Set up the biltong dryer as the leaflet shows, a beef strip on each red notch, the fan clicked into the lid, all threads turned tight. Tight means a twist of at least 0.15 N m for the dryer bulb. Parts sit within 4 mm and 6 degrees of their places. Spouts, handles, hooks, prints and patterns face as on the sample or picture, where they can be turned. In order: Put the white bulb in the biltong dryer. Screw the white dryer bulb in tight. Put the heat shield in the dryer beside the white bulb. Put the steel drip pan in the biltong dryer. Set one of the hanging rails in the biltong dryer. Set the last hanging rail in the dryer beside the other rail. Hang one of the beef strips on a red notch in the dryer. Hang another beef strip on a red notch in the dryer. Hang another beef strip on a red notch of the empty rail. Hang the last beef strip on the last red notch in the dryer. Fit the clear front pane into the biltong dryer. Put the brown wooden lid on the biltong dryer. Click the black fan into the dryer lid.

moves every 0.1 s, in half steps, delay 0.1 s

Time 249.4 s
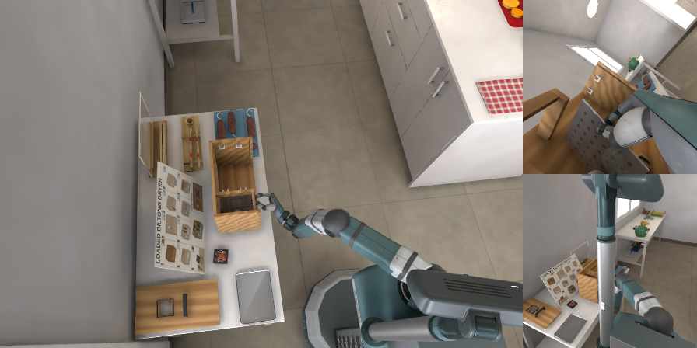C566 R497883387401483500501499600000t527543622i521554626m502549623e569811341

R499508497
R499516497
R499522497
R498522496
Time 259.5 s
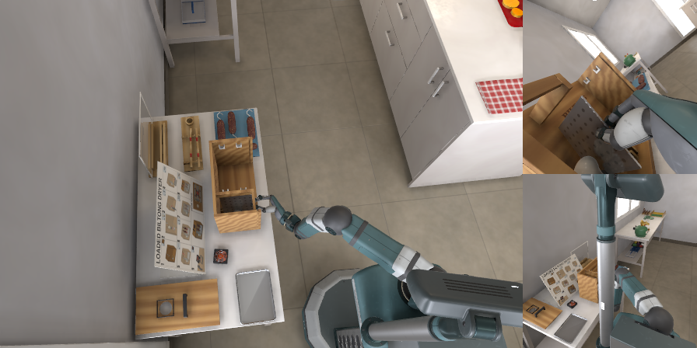C566 R497886384400504500500500600000t522539624i521554626m504551625e568801341

R500500500
hold
hold
Rm500502500
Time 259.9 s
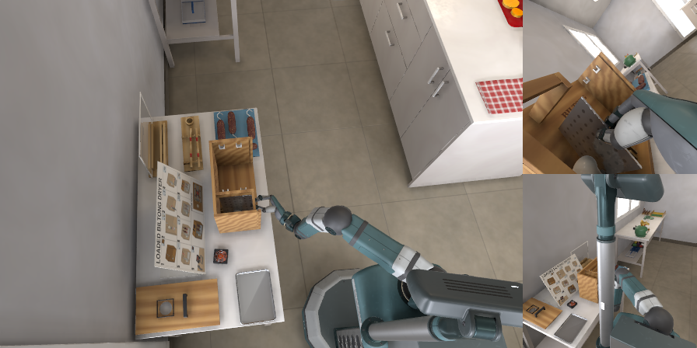C566 R497886384400504500500499600000t521539624i520554626m504551625e568802341

Ri500498499
hold
R498498499i500497499
Rt499504498
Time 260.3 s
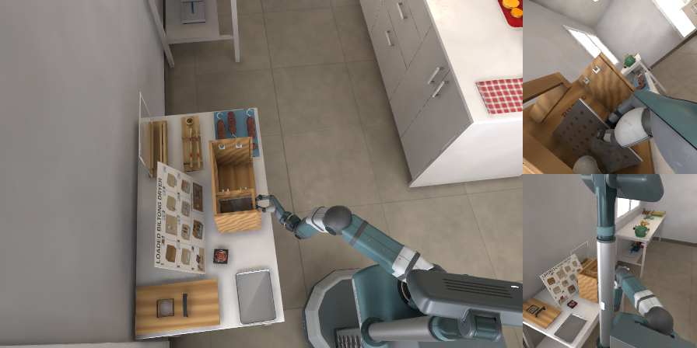C566 R497886384400504500500499600000t520540624i521555626m504554626e568802341

Rm500497499
hold
hold
hold
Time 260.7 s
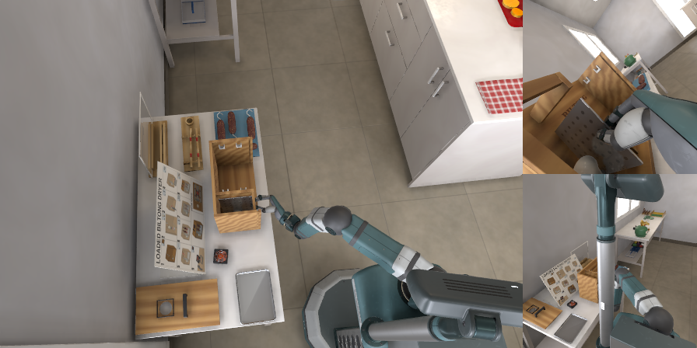C566 R496886384400504500500499600000t520539624i521555626m504553625e568801341

R501504498503500499500
R501508496506500499500
R499510494507500500500
R499510494507500500500
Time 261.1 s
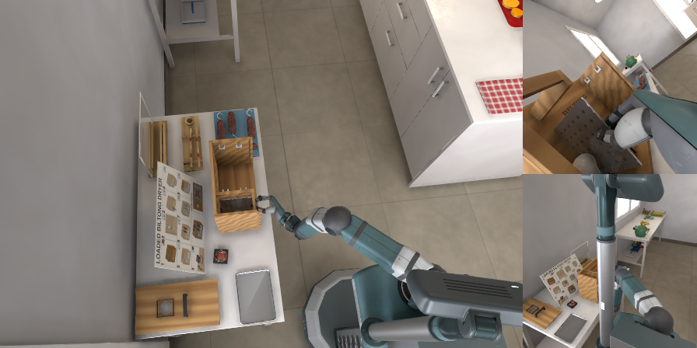C566 R496887383400505500500497600000t520539624i521554626m504553625e568803341

R499512494507500500500
R498510496506500502500
R499506497504500501500
hold
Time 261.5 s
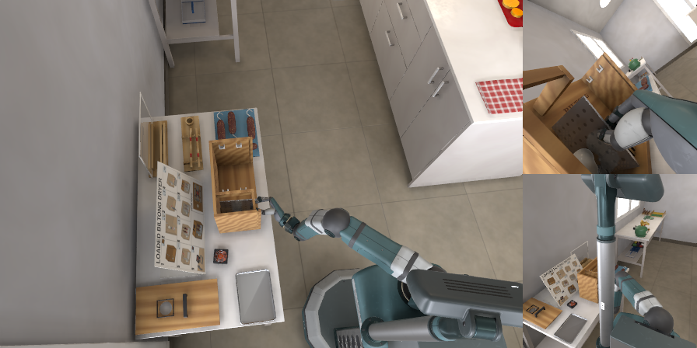C566 R496889382400504500499491600000t520539624i521555626m504553625e568807340

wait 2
Rt499502499i500498499m501500500
Rt499500500i500499500m500499500
Rt500498500i500502500m500502500
Rt500496500i500504500m499504500
Rt499493500i500509499m500509499
Rt497494500i500507499m500507500
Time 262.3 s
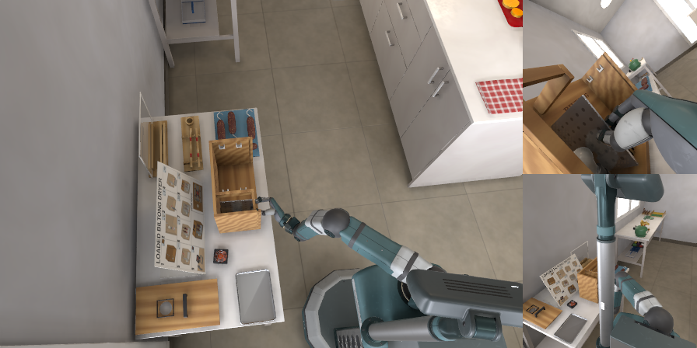C566 R496889382400504500499491600005t520536624i521557626m504555625e568807340

Rt496498500i500503499
Rt496500501
hold
hold
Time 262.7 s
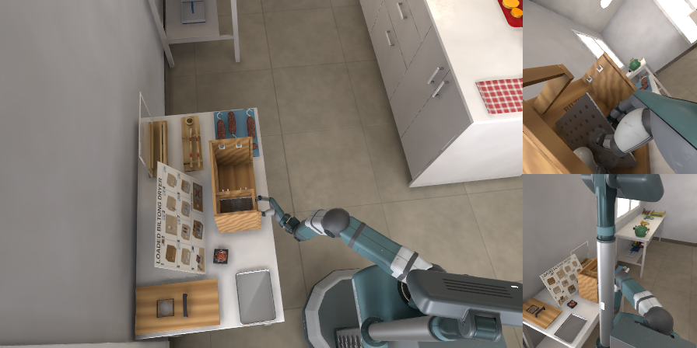C566 R496889382400504500499491600014t516532624i521562625m504561625e568807340

hold
hold
R498494499496500499500
R495490497493498500500
R492486497493498500500
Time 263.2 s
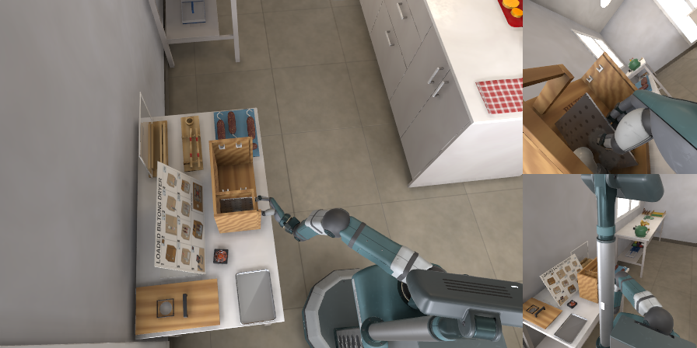C566 R496889382400505499499493600014t515533625i521562625m504561625e567806340

R489484498493498500500
R487482498494498498500
R485482497497498498500
R485480497497498498500
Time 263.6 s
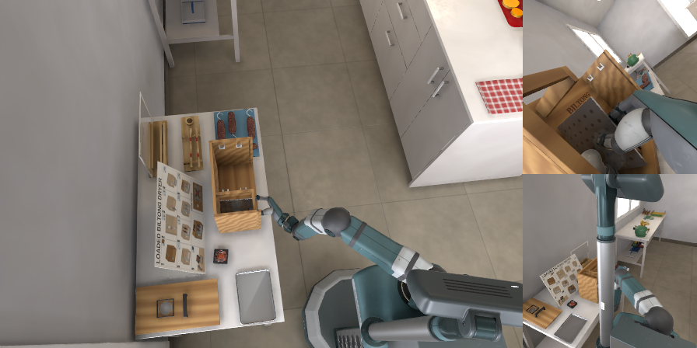C566 R494886382400505498498498600014t515533625i521562625m504561625e567802340

R485480497497498498500
R485480497497498498500
R485482497
R487482498498498499500
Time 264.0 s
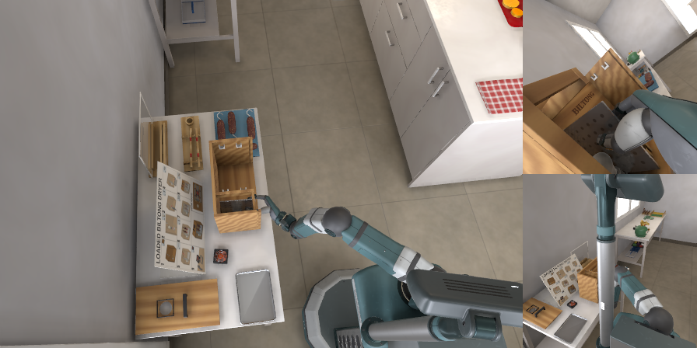C566 R490881381400507496496500600014t515533625i521562625m504561625e566796338

R489484498498498499500
R494490498
hold
hold
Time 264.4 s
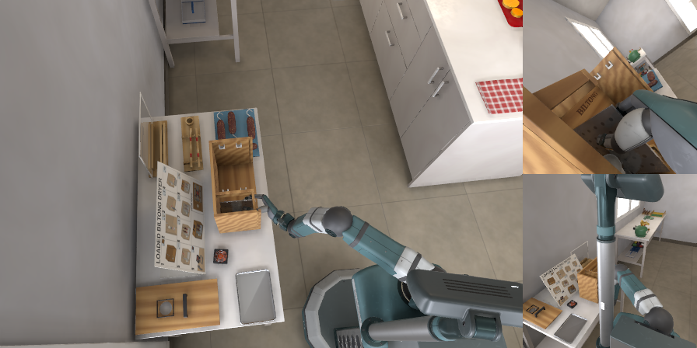C566 R488878381400507496496501600014t515533625i521562625m504561625e566794338

R500500500
Rt500506500i500496500m500495500
hold
Rt500506500i500496500m500495500
Rt500506500i500495500m500495500
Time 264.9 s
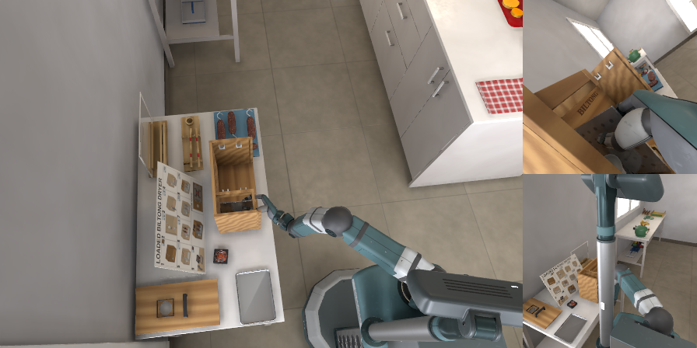C566 R488878381400507495496501600005t515537625i521559625m504557625e566794338

Rt500505500m500495500
Rt500502499i500495500m500500499
Rt500504499i500499500m500498499
Rt500511496i500495498m500496498
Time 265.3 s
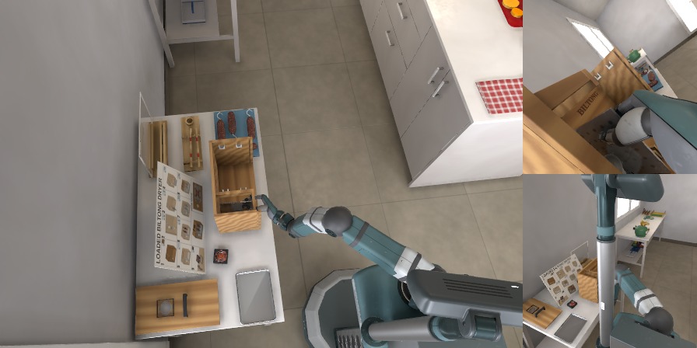C566 R488878381400507495496501600001t515539625i521555626m504555626e566794338

Rt501518493i499491496m500493497
Rt502522491i499488495m501492497
Rm501492496
Ri500488495
hold
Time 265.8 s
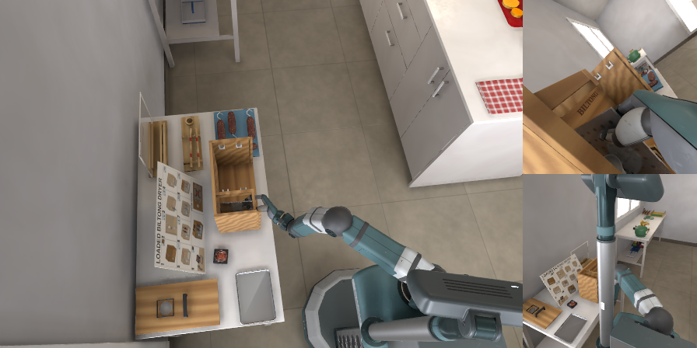C566 R488878381400507495496501600000t515541625i521555625m504555626e566794338

hold
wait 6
R502498501
hold
hold
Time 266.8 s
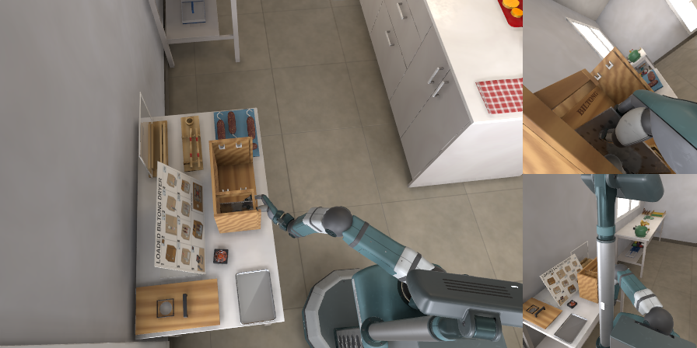C566 R488878381400507496496501600000t516541625i522554625m504555625e566794338

hold
R500490500
R501480503
R501476503500500500500
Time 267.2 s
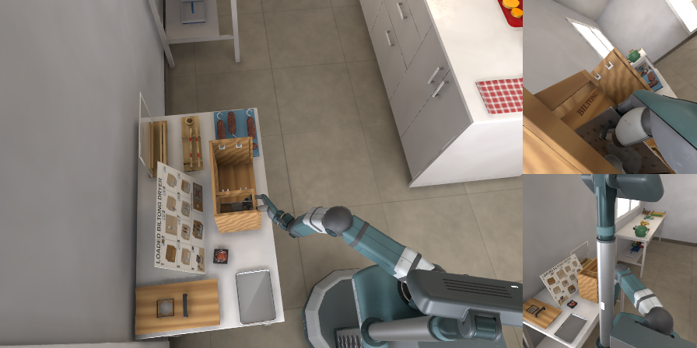C566 R488877381400507496496501600000t516541625i522554625m504554625e566792338

R501476503
R499476502
R499480502
hold
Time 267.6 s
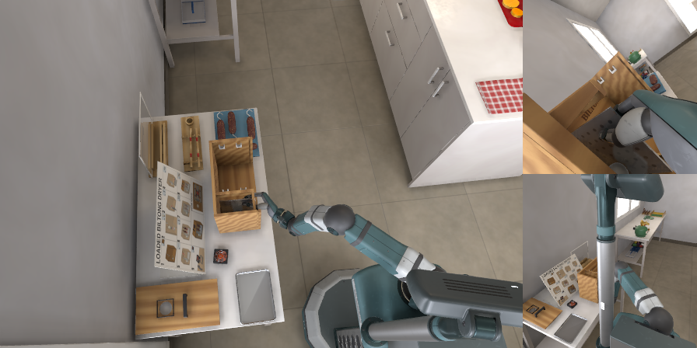C566 R488873382400507496496501600000t516541625i522554625m504554625e566789338

R502496501
hold
hold
B501500499
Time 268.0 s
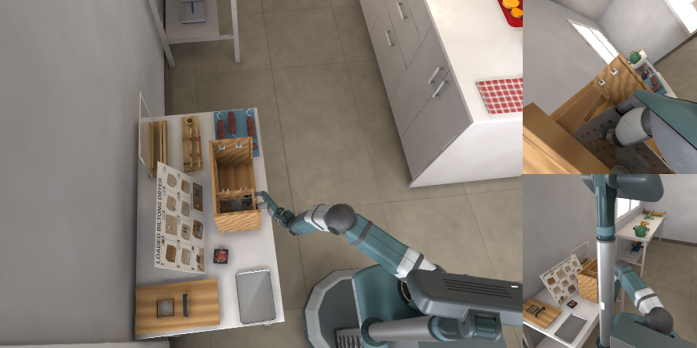C566 R488871382400507496496501600000t516541625i522554625m504554625e567787338

B509500500
R500500500t503521492i498487495m500493497 B522500500
B531500500
B529500500
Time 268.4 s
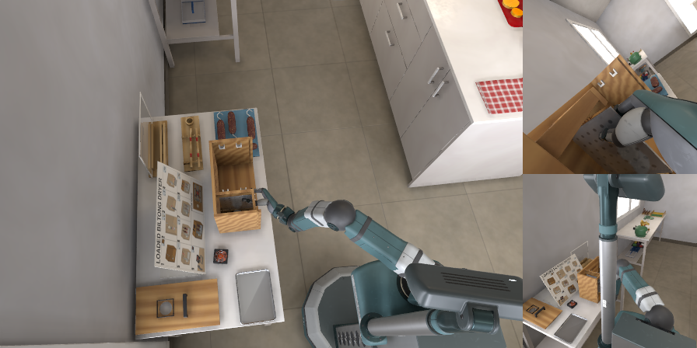C566 R488871387400507496496501600000t516541625i522555625m504554625e566787342

B516500500
R502496494500500500500
R502496494
hold
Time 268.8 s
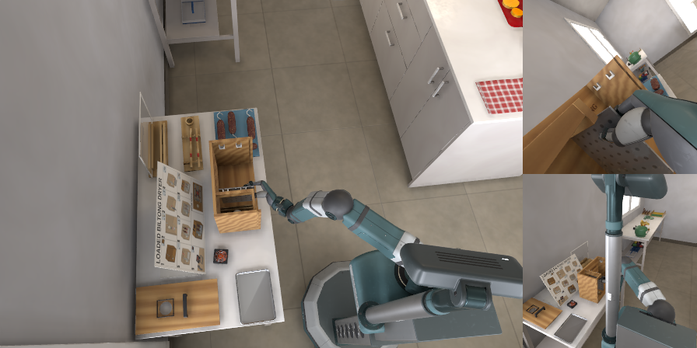C566 R487871393400507496496501600000t516541625i521555626m504554625e566787349

hold
hold
hold
hold
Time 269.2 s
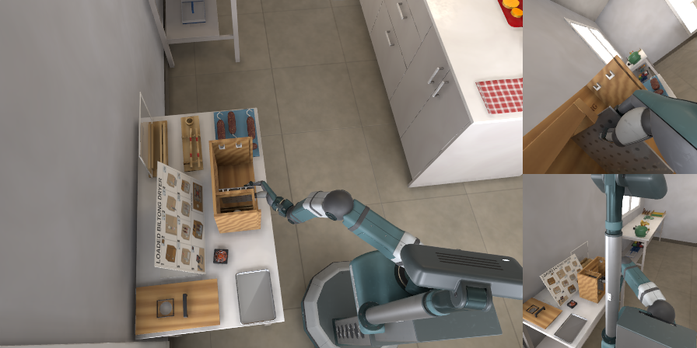C566 R487871393400507496496502600000t516541625i521555626m504555625e566787349

hold
R501500491502498504500
R502500479504498508500
R500502474504496508500
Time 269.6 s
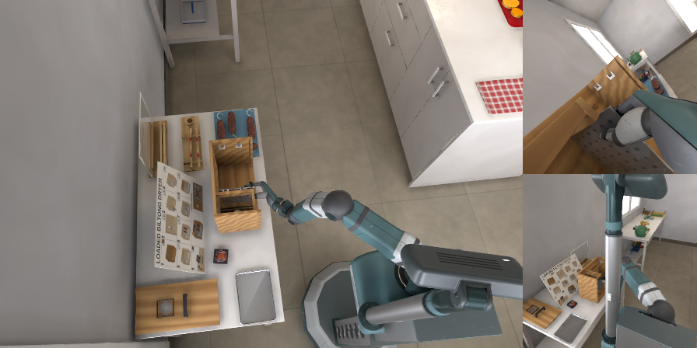C566 R487871392400505495495500600000t516541625i521555626m504554625e565789349

R499502476504496508500
R500502478503496509500
R500502481504498508500
R500502488502498504500
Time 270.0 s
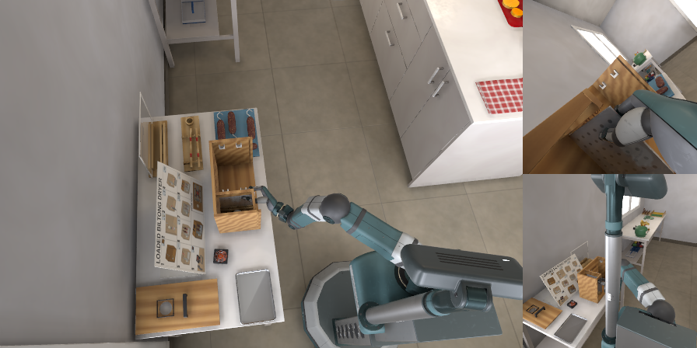C566 R487872387400500493493496600000t516541625i521555626m504554625e564792348

R501500496
hold
hold
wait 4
R498502499
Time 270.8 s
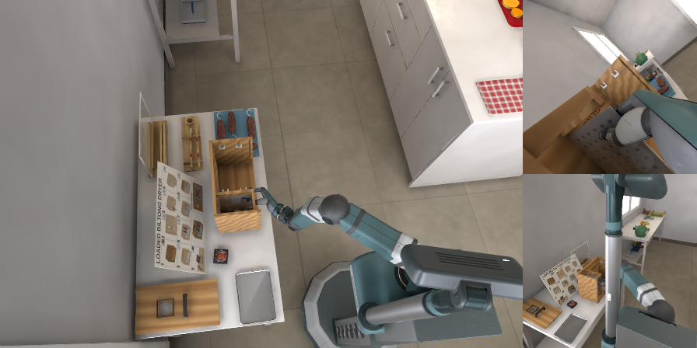C566 R487872386400499493493496600000t516541625i521555626m504554625e564792347

R500506500
R500508500t502520491i499486493
R502508501
R501506498
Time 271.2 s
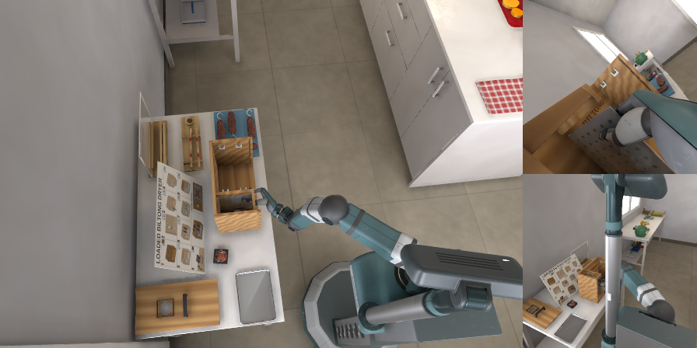C566 R487873386400499493493496600000t516541625i521554625m504554625e563794347

R500506500
hold
hold
hold
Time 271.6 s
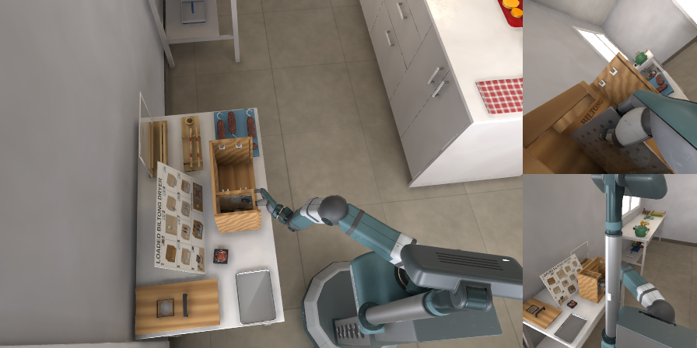C566 R487874386400499493493496600000t516541625i521554625m504554625e563795347

R503502499
R503506499501500498500
R500508500
R498508499499500497500
R497508498501500496500
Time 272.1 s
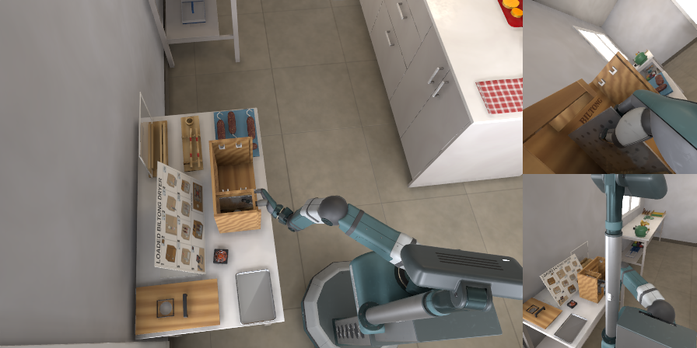C566 R487876386400500493493496600000t516541625i521554625m504554625e563795347

R496506499
R497504501
hold
R501500498500500500500
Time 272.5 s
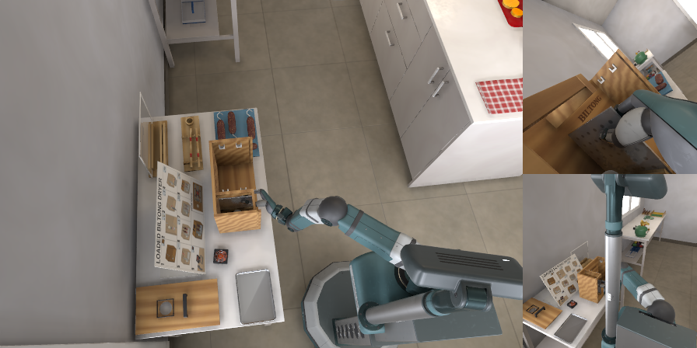C566 R486877386400502492492496600000t516541625i521554625m504554625e563796347

hold
R500498500
hold
R500500500
R499504502499500497500
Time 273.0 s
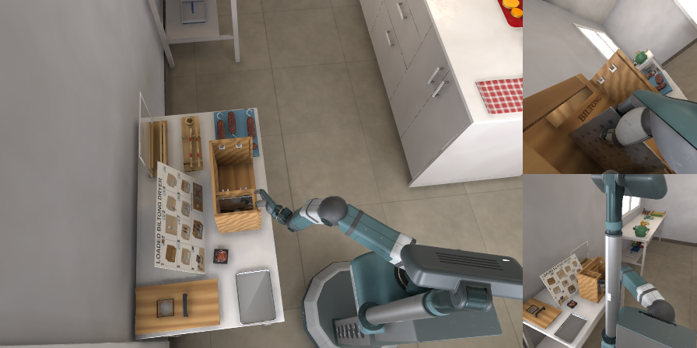C566 R486877386400502492492496600000t516541625i521554625m504554625e563796347

R497506501501500496500
R497504501501500496500
R497504501
hold
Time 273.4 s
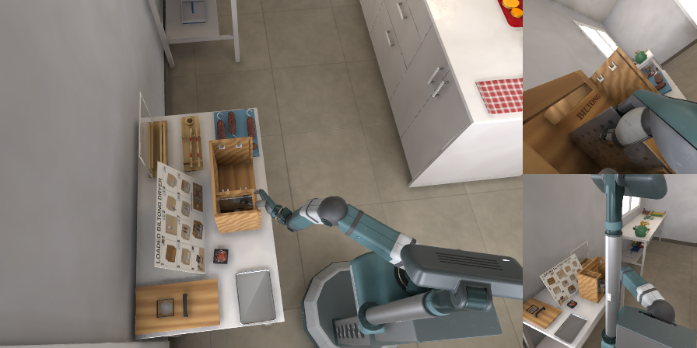C566 R486878386400505492492496600000t516541625i521554625m504554625e563796347

hold
R503500499
hold
Rt502515495i499490496m501495498
R500500500t501511496i499492497m501496499
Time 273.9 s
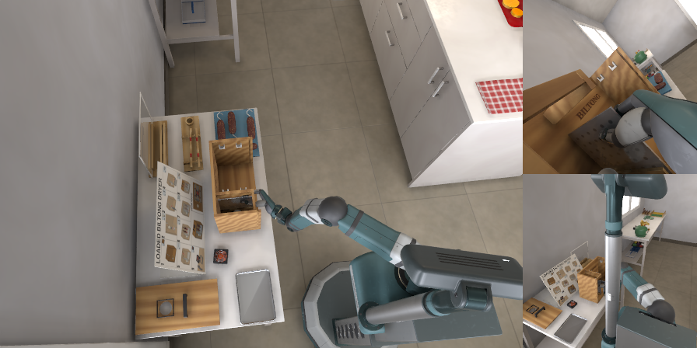C566 R486879386400505492492496600000t516540625i521554625m504554625e563796347

Rt501509497i499494498m500497499
Rt501507498i499496499m500498499
Rt500506498i500497499
Rt500505499i500497499
Rt500505499i500498499
Rt500504499m500498499
R501500496
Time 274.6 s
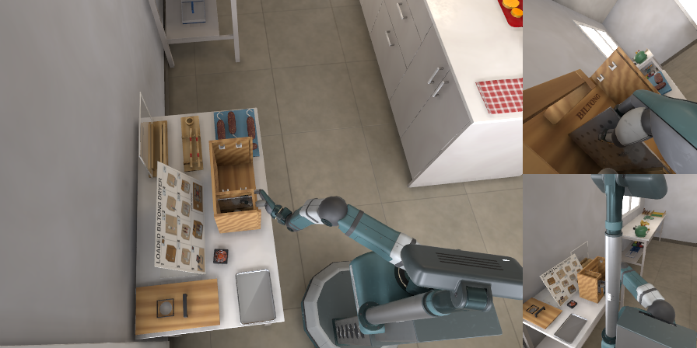C566 R486879386400505492492496600001t516540625i521556625m504555626e563796347

Ri500498500
hold
hold
Rt501499500i500500499m500499500
Rm500500501
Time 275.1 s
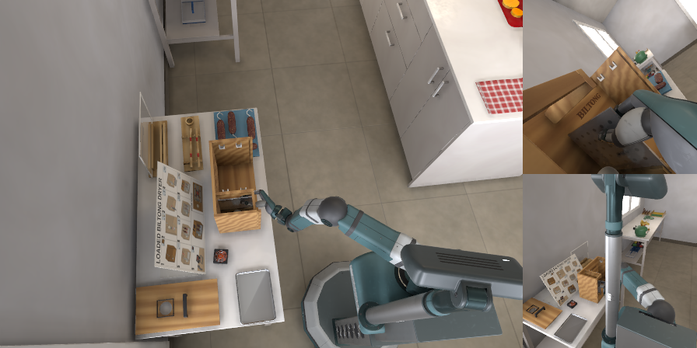C566 R486879386400505492492496600001t516539625i521556626m504555626e563796347

Rm500500499
Rt500499500m500500499
Ri500500501
hold
hold
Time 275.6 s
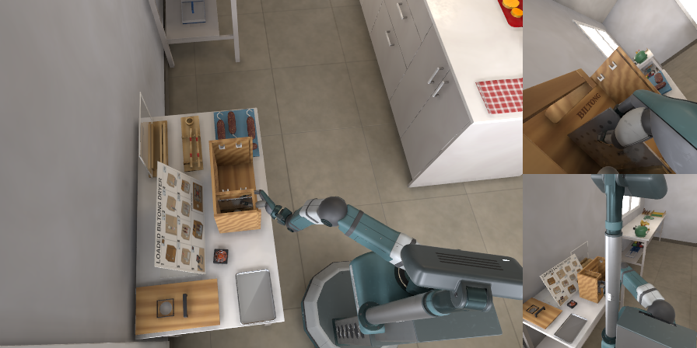C566 R486879386400505492492496600004t516537625i521556626m504555625e563796347

hold
Rt500499500
hold
hold
Ri500501500m500501500
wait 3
Ri500501500m500501500
hold
hold
Rm500501500
Ri500501500
hold
Rm500501500
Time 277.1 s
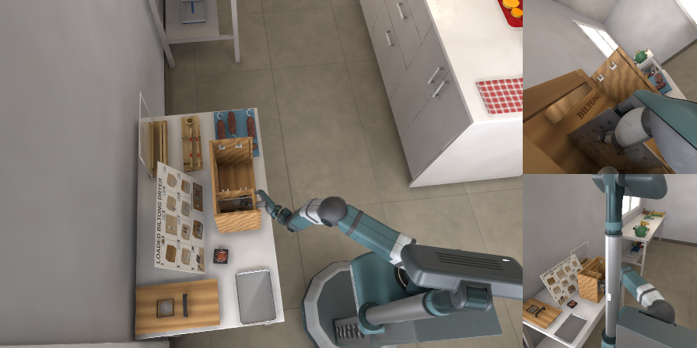C566 R486879386400505492492496600007t516536625i521558626m504558625e563796347

hold
Rt499496499i500503499m500504500
Rt499490499i500509499m500509500
hold
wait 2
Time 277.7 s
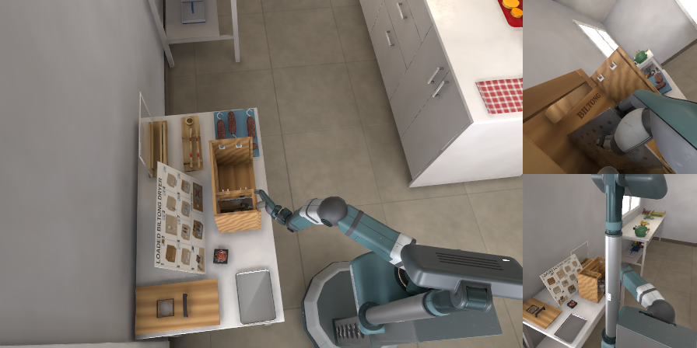C566 R486879386400505492492496600021t515529624i521565625m504565625e563796347

hold
hold
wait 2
R519500500500502500500
R538500504500504500500
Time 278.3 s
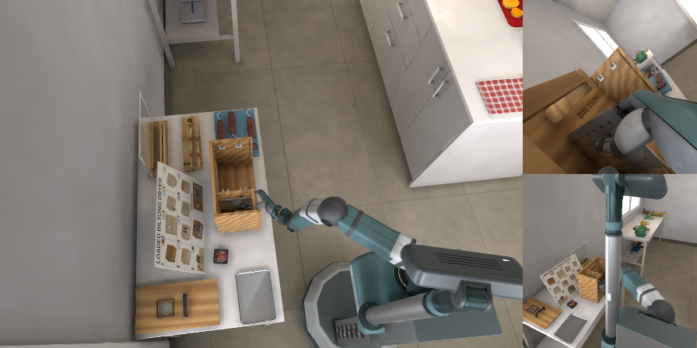C566 R487879386400505492492496600026t515527624i521567625m504567625e563796347

R552500505500506500500
R559498505500506500500
R568498506500508500500
R575494506500510500500
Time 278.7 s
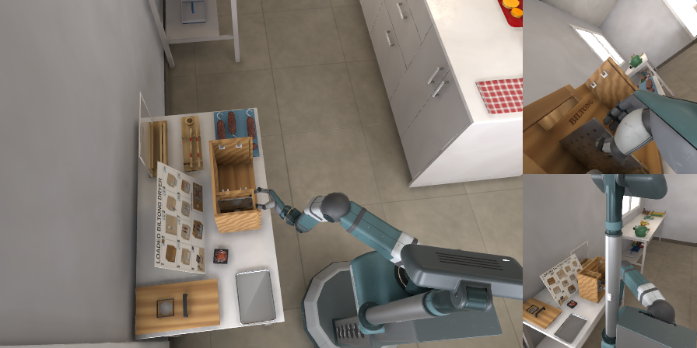C566 R498878387400505497496496600026t515527624i521567625m504567625e565794350

R570472506500508500500
R559444505499508502500
R534412503
R511388502
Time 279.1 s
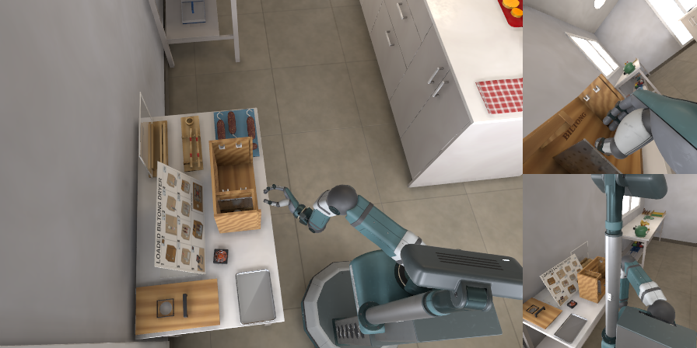C566 R512867389400505503503497600026t515527624i521567625m504567625e570781353

R499376497501500498500
R499378490503498495500
R500392467509494487500
R501414441517490475500
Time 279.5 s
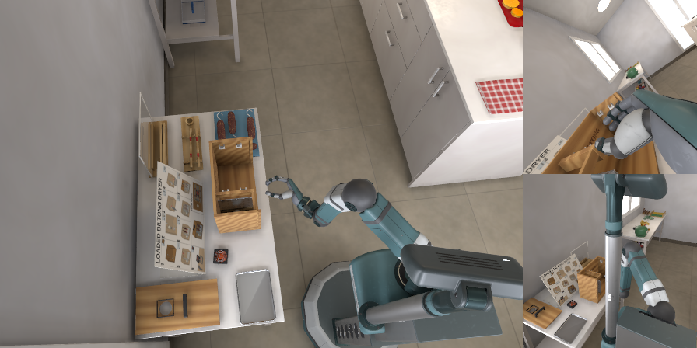C566 R512845387400508502502495600026t515527624i521567625m504567625e576761348

R503464418525484466500
R503514404529480459500
R501546400530476458500
R499558399532474459500
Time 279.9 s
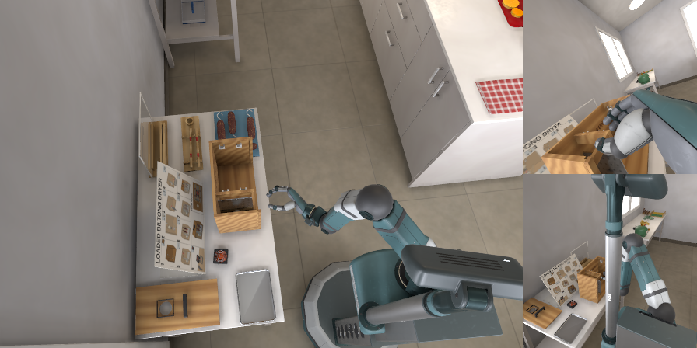C566 R514843367408539494483476596026t515526624i521567625m504567625e580745336

R501560400533472462500
R500558402531470463500
R500558402531468463500
R500558402532466466500
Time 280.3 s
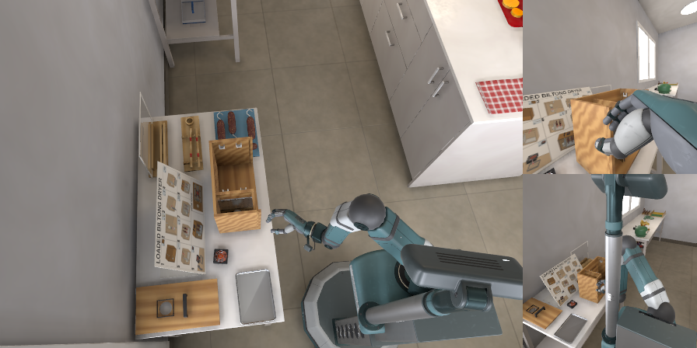C566 R515855349422562488459464584026t515526624i521567625m504567625e576747331

R501556405533464469500
R501556407533462472500
R501554407532462473500
R500552409532460473500
